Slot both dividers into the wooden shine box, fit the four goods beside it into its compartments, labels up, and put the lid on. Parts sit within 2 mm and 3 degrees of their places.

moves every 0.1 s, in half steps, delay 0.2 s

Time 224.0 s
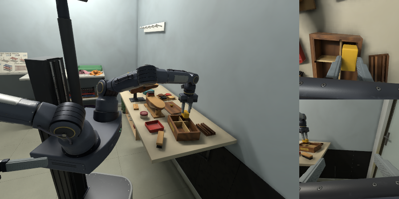C524 R449567304595507530531484406110e352544350 L565611470500600500599500514033e500542429

L497500505
hold
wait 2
L498510500500498500500
L498522498
L498532500
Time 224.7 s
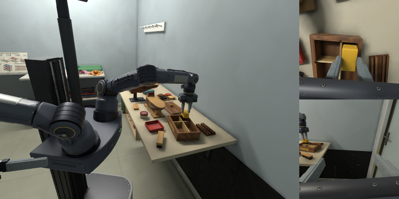C524 R449567304595507530531484406110e352544350 L565611470500600500599500514033e500542429

L498534502
L498530502498500498500
L500522502498500498510
L500510502500500500509
hold
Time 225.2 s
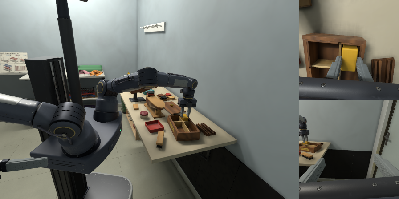C524 R449567304595507530531484406110e352544350 L565619469500600500599500515033e500544428

hold
hold
hold
L498494502
hold
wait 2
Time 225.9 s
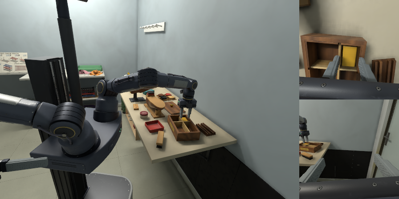C524 R449567304595507530531484406110e352544350 L565620469500600500599500515042e501545428

L499476504e496494499
L496454509500502498504e493482503
L486442534503508495500e487468505
L474446564506514493509e485462511
L464456588506518491500e488460518
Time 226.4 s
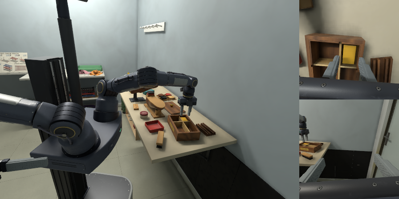C524 R449567304595507530531484406110e352544350 L565615470500600500599500515042e500543428

L460464600506520491506e492460525
L457468603508520492500e494460529
L457470601510520492505e495462534
L457468601510518492500e496462538
L457468601510518494505e498462545
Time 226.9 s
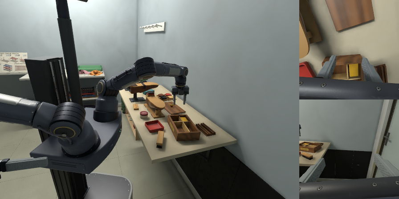C524 R448567304595507530531484406110e352544350 L557605489508600504600492501057e497533434

L457470601510518494500e498464549
L457470603510520494506e497464553
L457472601510518492500e496466556
L457474603510518492503e493464560
L457476603511518494500e492466566
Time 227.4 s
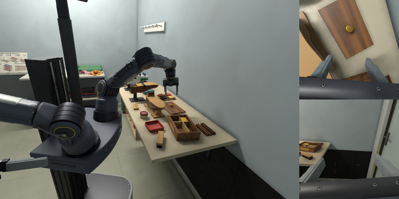C524 R448567304595507530531484406110e352545350 L546597515516598511597486483073e496523446

L457478603511520494500e491468570
L457482601511518494500e488472571
L457484603511518494500e486476575
L456486605511518494500e485478579
L456488605514518493500e482482582
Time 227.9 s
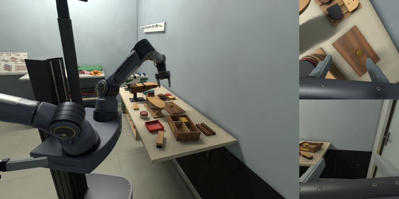C524 R448567304595507530531484406110e352544350 L534590544525595517591482463076e494514464

L457492603514518493500e478486581
L457494603513518495500e477492585
L457496603513516495500e477496585
L454496605513516495500e479502586
L455498601513516495500e480510582
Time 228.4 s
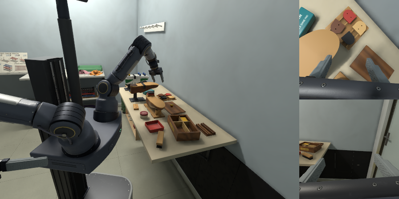C524 R448567304595507530531484406110e352545350 L523588571534591522582482446076e489510485

L457498601515516495500e482518582
L457500601515518495500e484526581
L458506599515518495500
L461524594517518496500
L467546585519520496500
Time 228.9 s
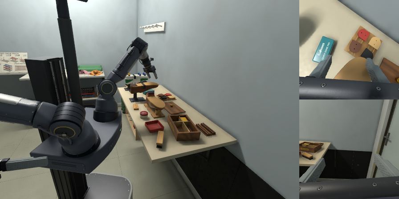C524 R448567304595507530531484406110e352545350 L512587599542587528572487432076e484513508

L478572563519520496500
L486590538519518496500e501546549
L494590517515512497500e508542537
L499574504509508498500e507532522
L500546498504504499500
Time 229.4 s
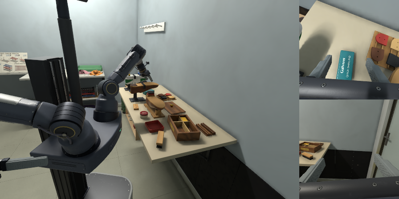C524 R448567304595507530531484406110e352544350 L504601618550580533559497419076e482525526

L501520496
L502504498
hold
hold
hold
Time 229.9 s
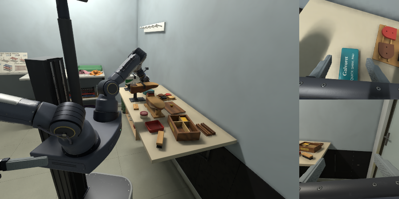C524 R448567304595507530531484406110e352544350 L504612619552578535556500417076e483529530

hold
L500498498
L501498496
L501498496
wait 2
L501520496
L503542497
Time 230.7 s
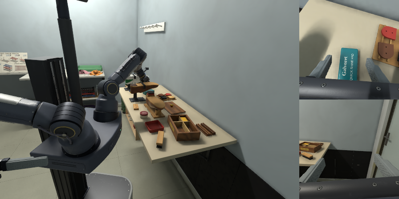C524 R448567304595507530531484406110e352545350 L504612618552578535556500417076e483529530

L502554498
L502550500502500498500
L500542498
L498528498
L500514498
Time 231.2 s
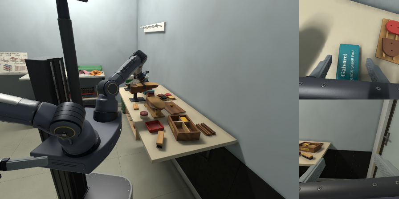C524 R448567304595507530531484406110e352545350 L505620618552578535556500417076e484534532

hold
hold
L500498500500500500466
hold
hold
hold
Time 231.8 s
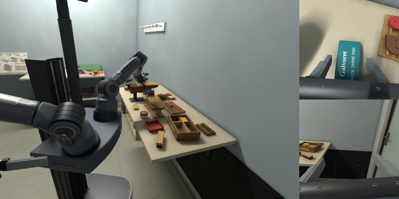C524 R448567304595507530531484406110e352545350 L505626618553577535556500417076e484536534

hold
hold
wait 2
L500476498
L500450498e500476484
L500426498500506500500e494468480
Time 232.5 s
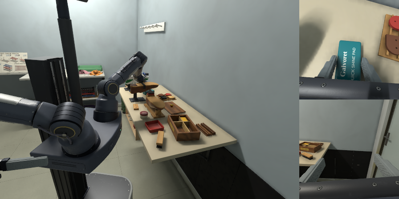C524 R448567304595507530531484406110e352545350 L505626618553577535556500417055e484536534

L500412498500514500500e485464482
L499396496500520500500e477460485
L502388490500526500500e474462486
L507390479500532502500
L512394466500536500500
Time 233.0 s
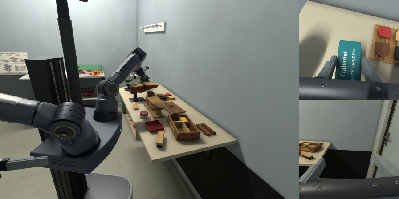C524 R448567304595507530531484406110e352544350 L505607618555577531549500413055e481527529

L516406444502538500500
L522420427502538500500
L528440408500538500500
L533460399500538500500e480454451
L535478389500536500500e477454446
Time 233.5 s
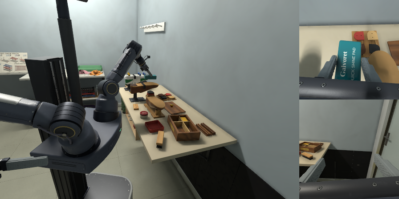C524 R448567304595507530531484406110e352544350 L508581606562578513519502402055e474516523

L536490385500532502500
L535498387500530502500
L535500389500530500500
L533500386500530500500
L533500388500530502500
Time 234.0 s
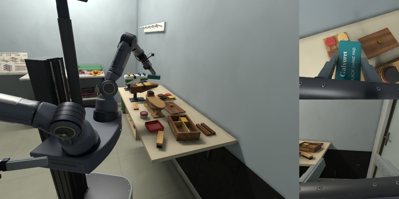C524 R448567304595507530531484406110e352544350 L517575578562578494488502401055e465504509

L533502386500530502500
L532504390500528500500
L533506388500530500500
L532510390500530502500
L533514388500530502500
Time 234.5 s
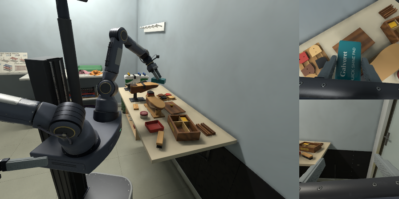C524 R448567304595507530531484406110e352544350 L525576548558578478462502407055e450497504

L533516388500530500500
L532518390500530500500
L530522390500530500500
L529526394500528500500e537498481
L530530392500530502500e548500476
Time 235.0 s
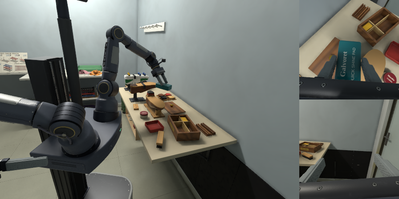C524 R448567304595507530531484406110e352544350 L534580519550579464438502421055e447497503

L529532394500530502500e553502475
L529534394500530500500e555506473
L529534396500528500500
L529534396500528500500
L529534396500530502500
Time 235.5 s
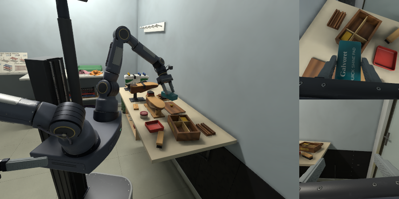C524 R448567304595507530531484406110e352544350 L541588491537579452420502440055e459497497

L529534398500530502500
L529534396500528500500
L527534395500528500500
L527534397500528500500e562528450
L525534403500528500500e561532448
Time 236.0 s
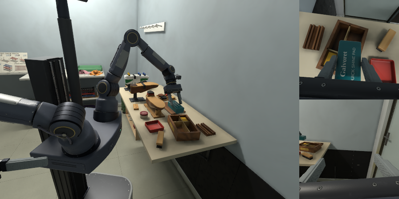C524 R448567304595507530531484406110e352544350 L549597463522580444407501464055e475501488

L519542424500522500500
L512544455500516500500
L506532483
L500514498
hold
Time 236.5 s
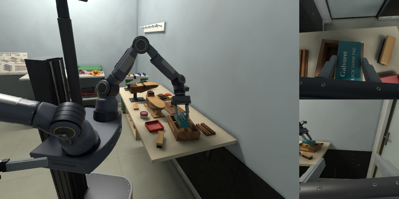C524 R449567304595507530531484406110e352544350 L554607442510581442401500484055e490509477

hold
L500498502
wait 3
L497500503
hold
hold
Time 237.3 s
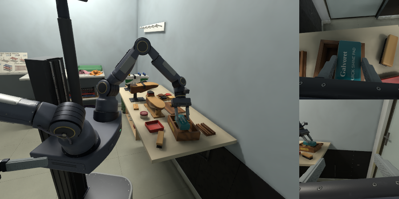C524 R448567304595507530531484406110e352544350 L555610441509580441401500485055e491510477

L500498502
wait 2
L498510502498500502500
L496524501
L498534500
L500534500
